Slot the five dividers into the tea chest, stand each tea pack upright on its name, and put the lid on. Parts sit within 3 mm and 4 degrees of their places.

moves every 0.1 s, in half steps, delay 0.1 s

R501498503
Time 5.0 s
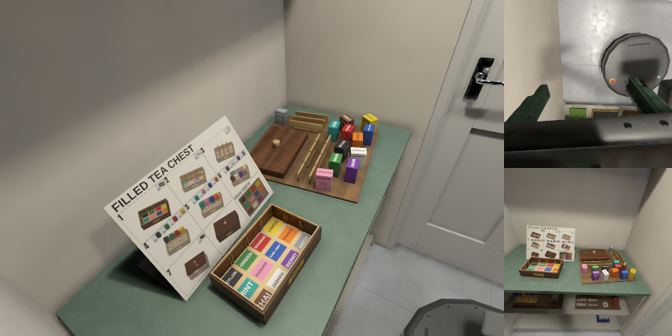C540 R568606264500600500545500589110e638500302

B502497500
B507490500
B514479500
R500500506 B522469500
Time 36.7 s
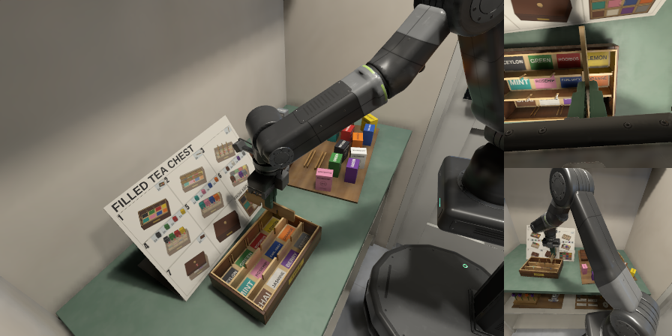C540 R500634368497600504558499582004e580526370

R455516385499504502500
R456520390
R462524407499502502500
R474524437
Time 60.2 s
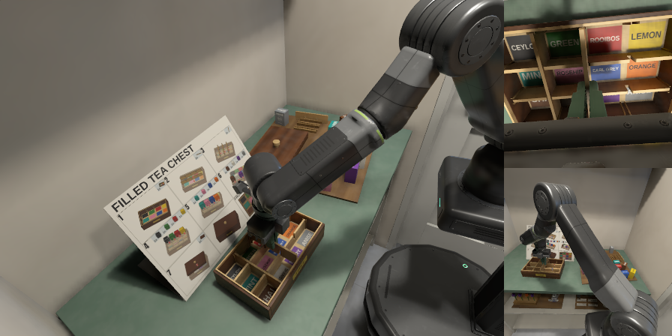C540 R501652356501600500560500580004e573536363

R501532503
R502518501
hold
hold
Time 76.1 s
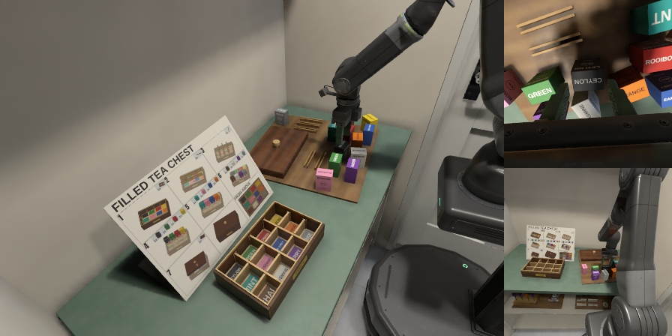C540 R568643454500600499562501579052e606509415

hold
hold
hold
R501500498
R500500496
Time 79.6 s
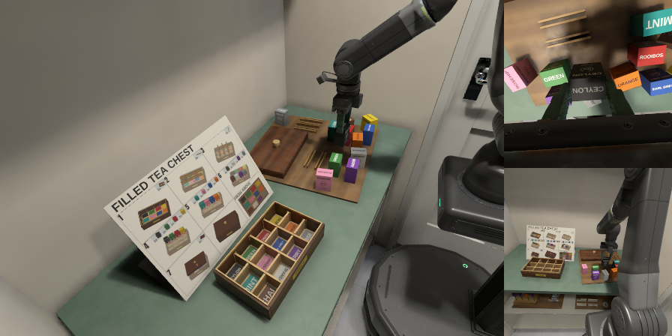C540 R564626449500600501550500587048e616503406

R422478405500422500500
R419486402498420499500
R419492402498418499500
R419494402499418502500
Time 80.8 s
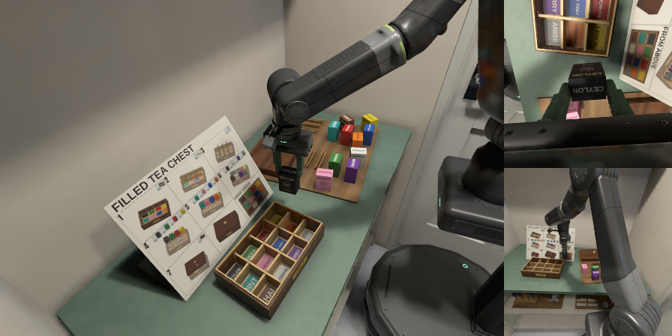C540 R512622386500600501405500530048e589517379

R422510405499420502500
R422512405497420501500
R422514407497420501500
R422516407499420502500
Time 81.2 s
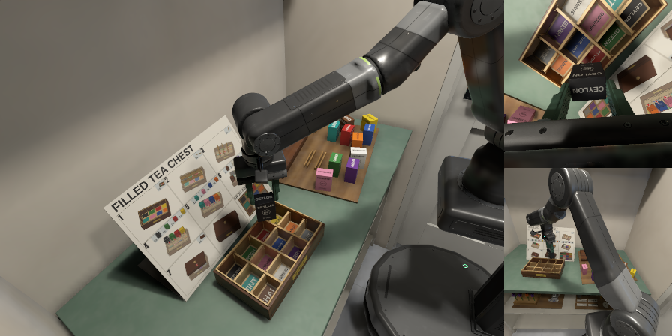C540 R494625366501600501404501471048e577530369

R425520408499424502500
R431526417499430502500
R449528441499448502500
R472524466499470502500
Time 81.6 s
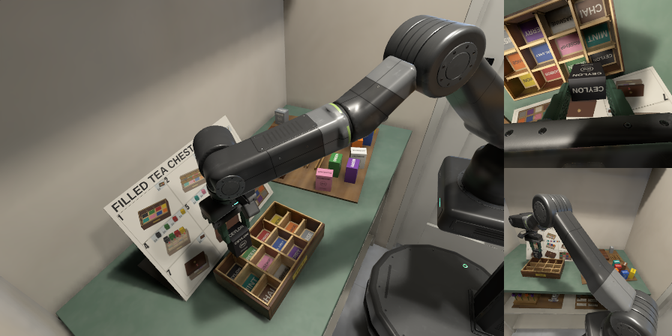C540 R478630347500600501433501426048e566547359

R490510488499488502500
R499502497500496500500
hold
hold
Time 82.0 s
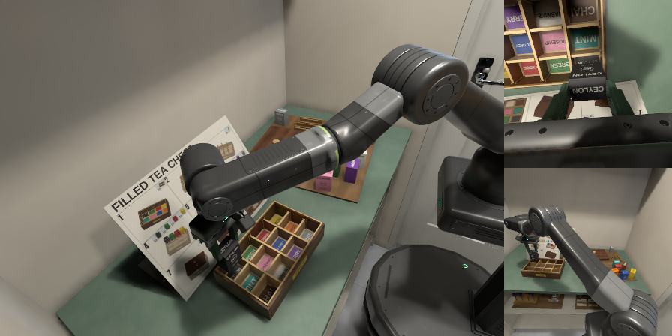C540 R476633344500600501441501420048e565551358

hold
hold
R503496503
R505494504
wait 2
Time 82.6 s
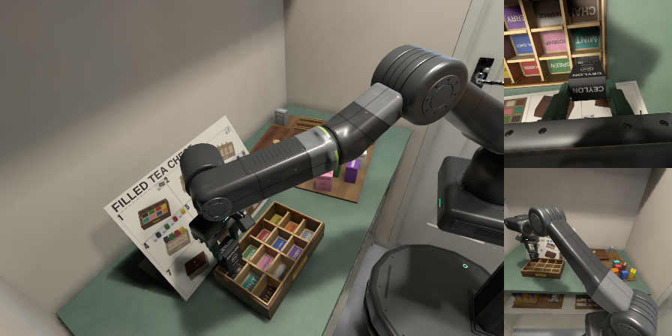C540 R476633344500600501440501420048e565550358

hold
R502520501
R504544501
R504562501498500499500
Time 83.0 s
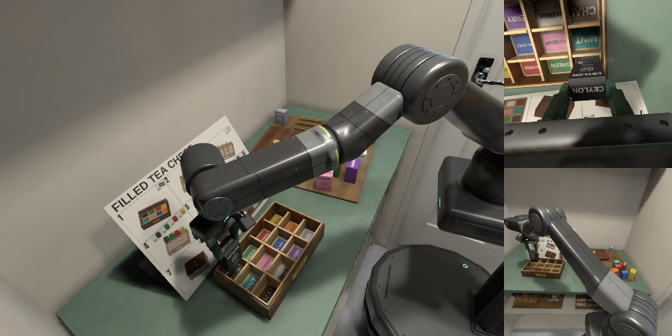C540 R476636344500600501440501420048e564552358

R502560501
R501550503
R504530501
R504512501
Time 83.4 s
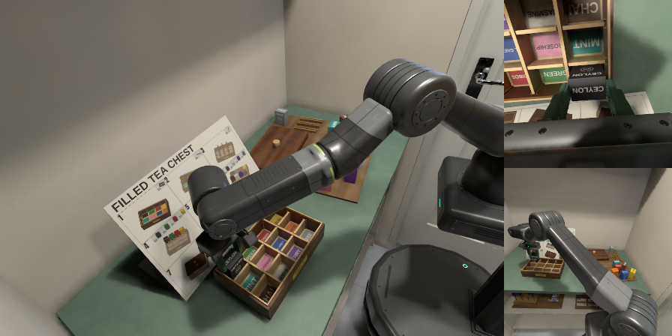C540 R476648345500600500440500420048e562556357

hold
R502498501
hold
R502498501500500500510
R502498501500500500509
hold
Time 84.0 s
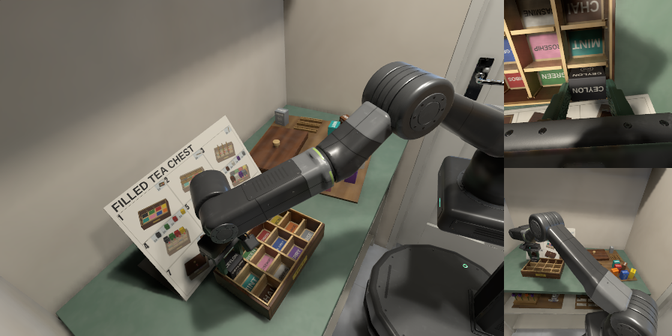C540 R476649345501600500440500420048e562557357

hold
R502494501
R504478501
R508460507499502502500
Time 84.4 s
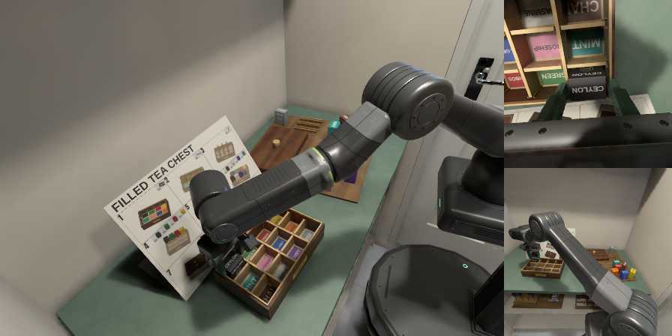C540 R476647345501600500440500420057e562556357

R529446530500512500500
R555442559500526500500
R574452581500534500500
R584468589500538500500
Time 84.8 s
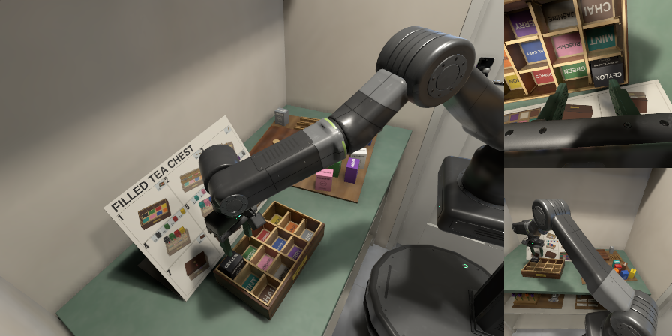C540 R486637355500600500428500430057e570539364

R587480594500540500500
R587484594500540500500
R589490595501540498500
R589494595501540498500
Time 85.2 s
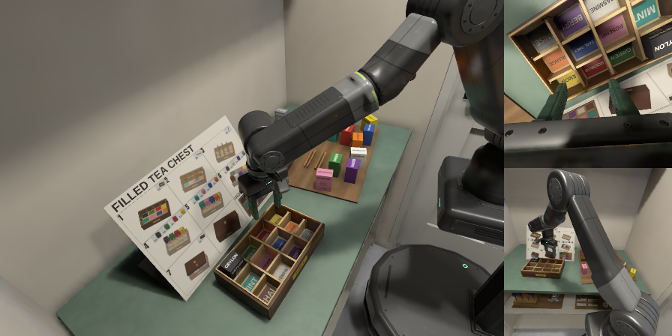C540 R504634375500600499411499455057e582524375

R589496595503540499500
R589496595503542499500
R587500594500542500500
R586504596500540500500
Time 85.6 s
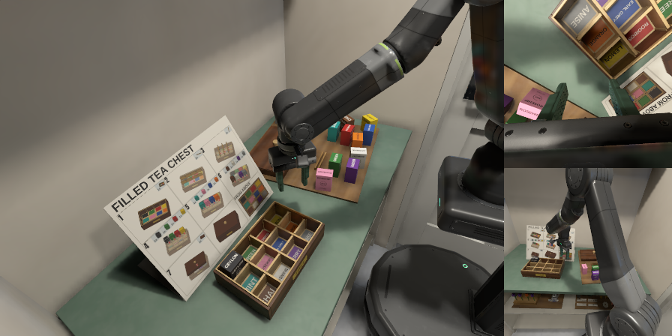C540 R522634396500600500401500484057e592514385

R588506597501540498500
R589506595501540498500
R587510594500540500500
R587514594502540501500
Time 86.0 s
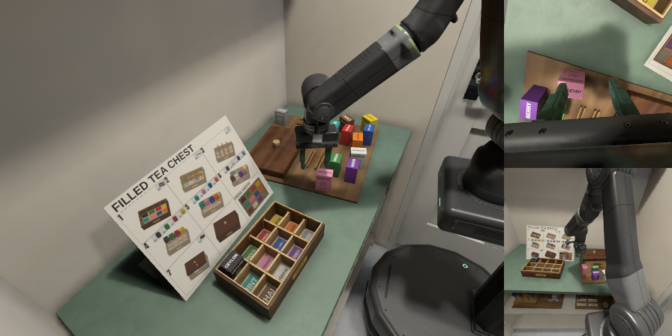C540 R541636416500600499401500514057e600509395

R586518591503538499500
R579522585501536498500
R558526562500526500500
R535526537502516501500
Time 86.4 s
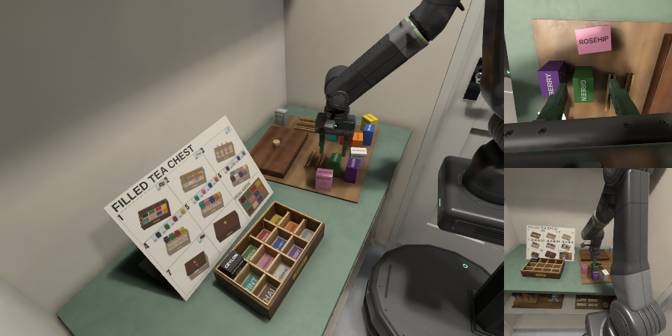C540 R557640433500600499408500538057e604508404

R515516516
R505504504501502498500
hold
hold
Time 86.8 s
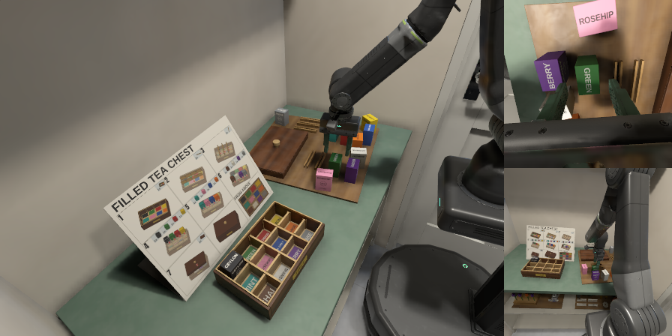C540 R559643435500600500409500542057e603508405

hold
hold
R501500498
R501502498
R501500498
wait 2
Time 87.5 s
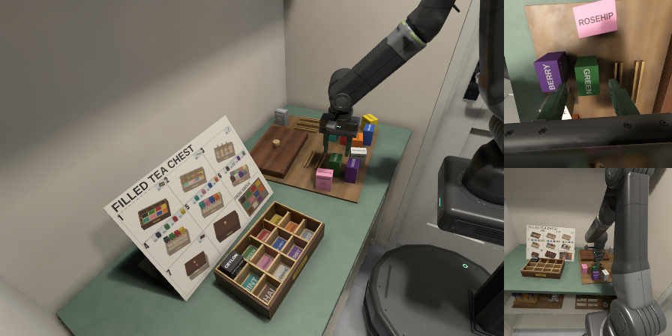C540 R558643435500600500409500541057e603509405

hold
R503500499500500500489
hold
hold
R500498500
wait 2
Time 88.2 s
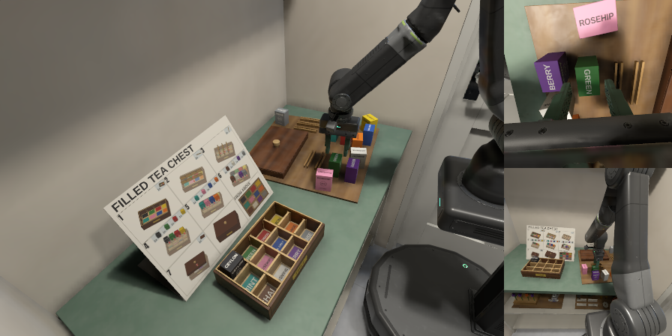C540 R558643435500600500409500541046e602509405

R503506499
R504518500500502500500
R504528500
R503530499
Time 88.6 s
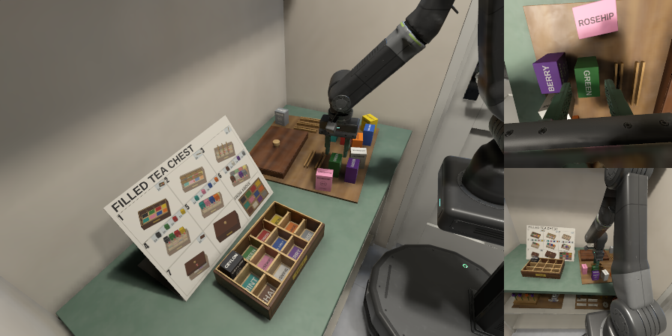C540 R559645435501600500409501542046e600510406

R501522498
hold
R502500501
hold
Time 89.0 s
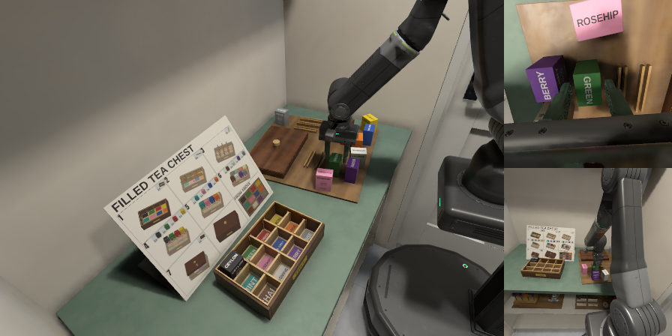C540 R558649435501600500409501542046e597512406

hold
R503498499501500503460
R503498499501500503460
R503498499500500500460
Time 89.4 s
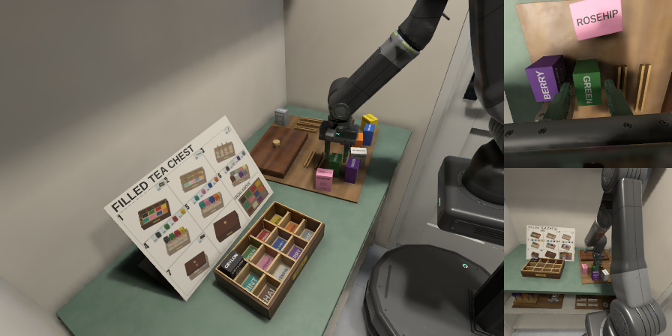C540 R559649435500600500409499542046e598512406

hold
R502500501500500500460
R503500499500500500490
R503490499500502500490
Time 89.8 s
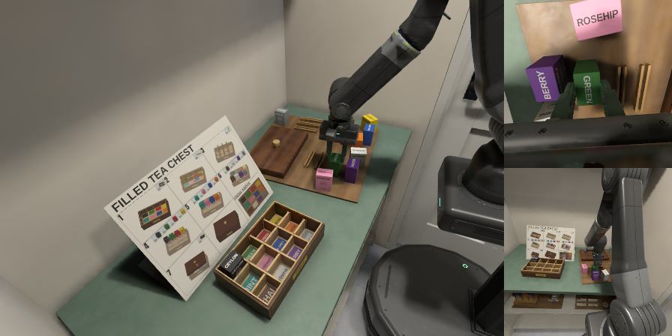C540 R559649435500600500409500542033e598512406

R503474499500500500490
R500446500500500500500
R500416500
R492402488
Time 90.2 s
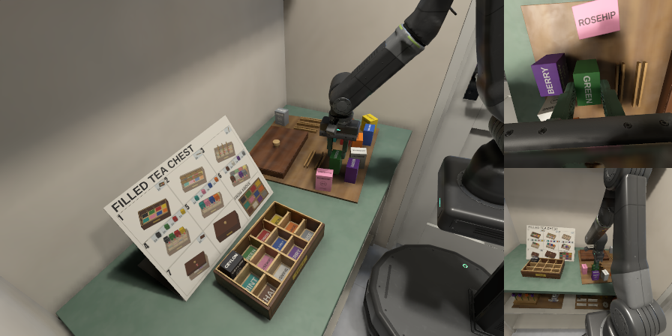C540 R558641435500600500410500543033e606507404

R475406469500502500500
R452426446500504500500
R430450425500506500500
R418472412500506500500
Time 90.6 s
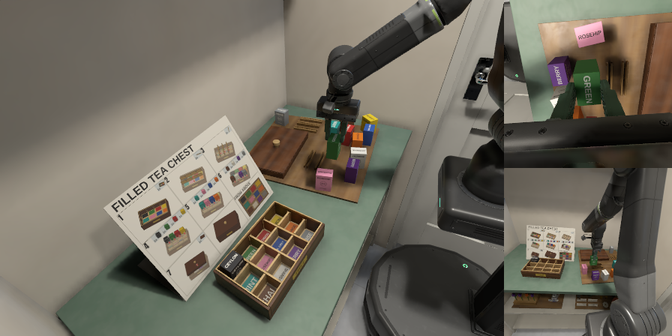C540 R551623427500600501411499545033e613503397

R413484406498506499500
R414490404498506499500
R413494406499506502500
R413498406499508502500
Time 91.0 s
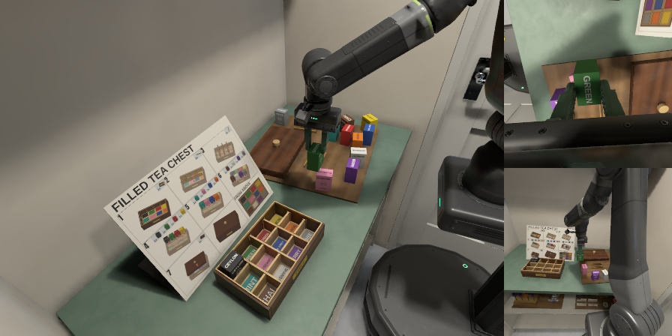C540 R532620407501600501413500549033e603507389

R413502406497508501500
R413504406497506501500
R415506407499506502500
R415510407500508500500
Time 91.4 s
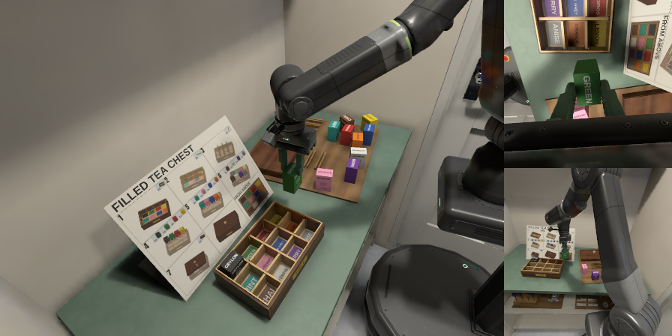C540 R513621387500600500415500553033e591515380

R415514407500508500500
R416518409499506502500
R418524412499506502500
R433528428499506502500
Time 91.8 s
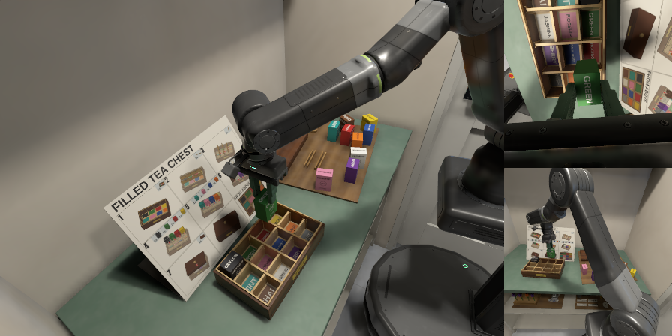C540 R495624366501600501418500558033e577529369

R456530452
R479520477
R493508491
hold
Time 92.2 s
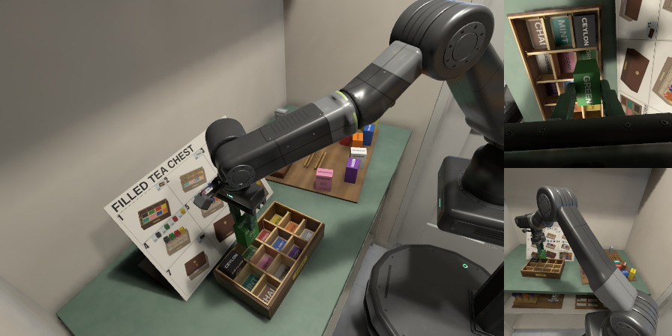C540 R486630357500600501420500559033e572537365

hold
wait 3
R503496503
hold
hold
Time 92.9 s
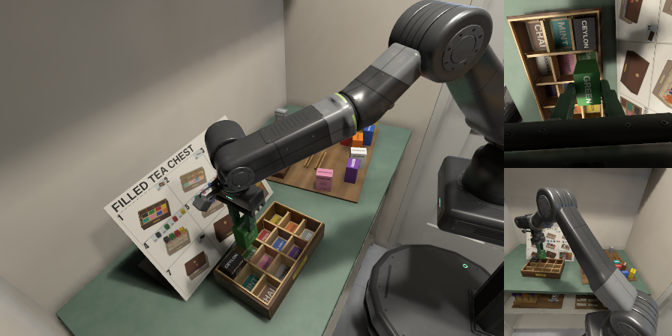C540 R486630357500600501420500559033e572537365

R504498501
hold
R504500501
R502514501
R502532501
R502550501
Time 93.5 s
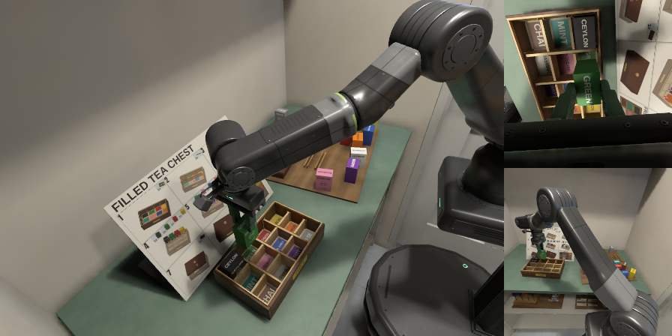C540 R486632357500600501420500559033e571538365

R502558501
R504558501
R504548501
R504536501
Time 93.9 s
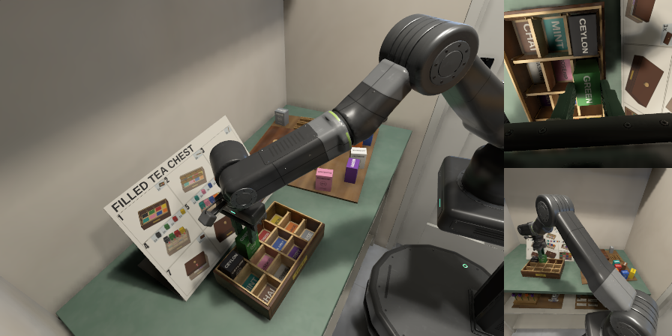C540 R486644357500600501420500559033e567543364

R502522501
R502510501
R502502501
hold
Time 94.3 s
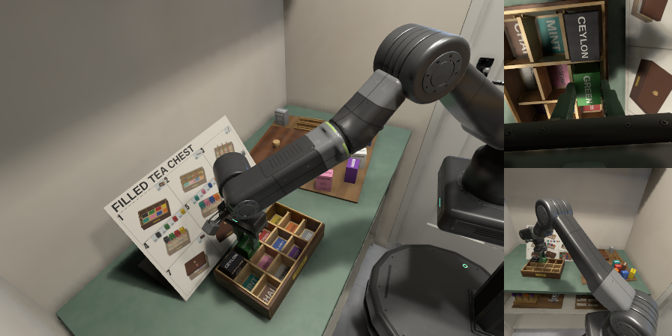C540 R486649357500600501420500559033e566544364

hold
R502500501499500502510
R502500501499500502508
hold
hold
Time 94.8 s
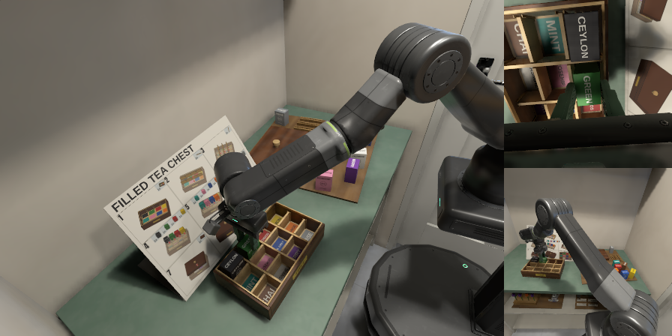C540 R486649357500600500420499559043e567544364

R502486501
R504468501
R516452519
R541444551
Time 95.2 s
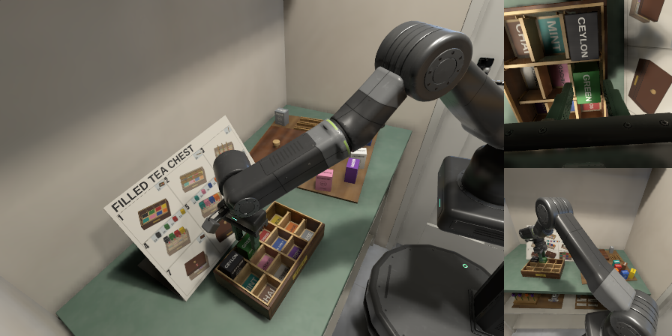C540 R486645358499600500419499559041e569541365

R563450579
R576462594
R580476600501498498500
R581482603
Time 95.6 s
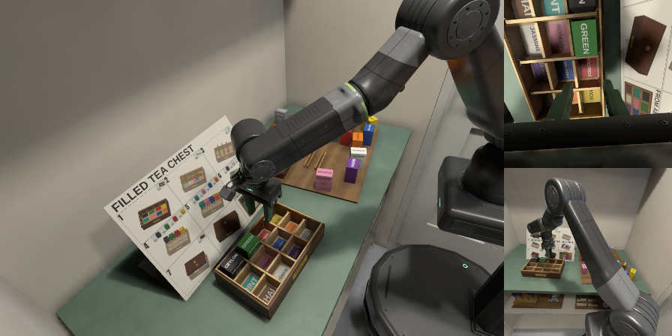C540 R499636375499600500419499559041e579526375

R581488603500498500500
R581490603500498500500
R581492603
R581494603501498498500
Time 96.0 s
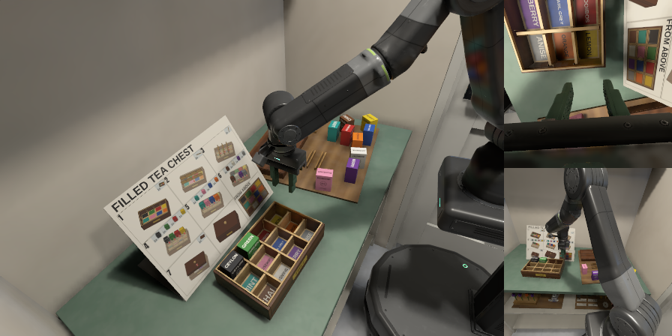C540 R516634397499600500418500558041e589516387

R581496603
R581498603500498500500
R581500603
R581500603503498499500
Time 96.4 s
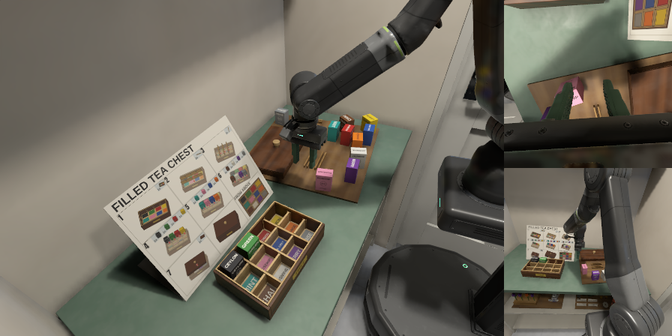C540 R533633419499600499418500557041e598510397

R579502602503498499500
R579504602
R581506603500498500500
R581508603
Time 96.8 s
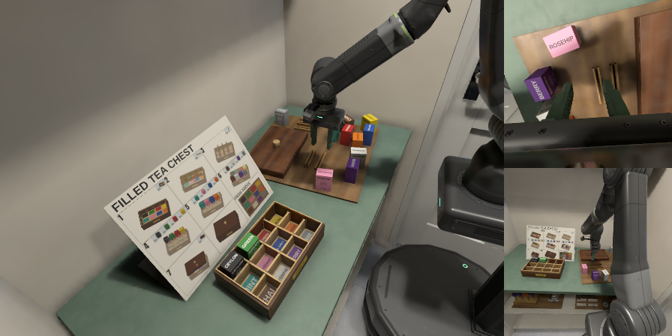C540 R550634441500600500417500556041e604508408

R581510603503498499500
R579512602503498499500
R578514599
R576520599502498501500
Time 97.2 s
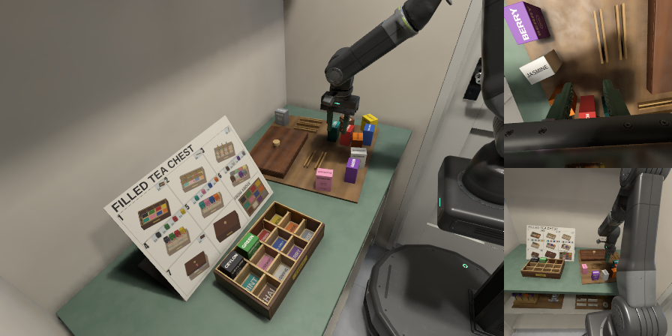C540 R567637462500600499416500554041e609509419

R566524582
R546526555
R523518530
R508508512
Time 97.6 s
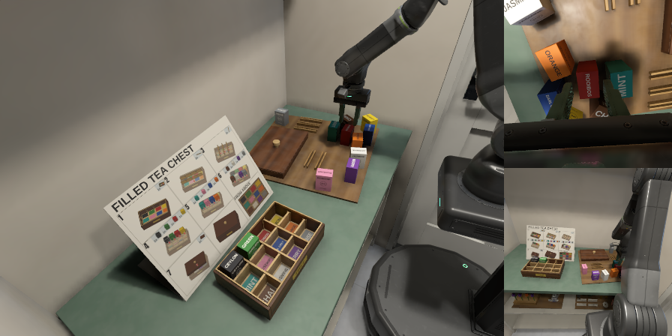C540 R579642478499600500416499554041e611511429

R502500501501500498500
R501498498
hold
R501506498
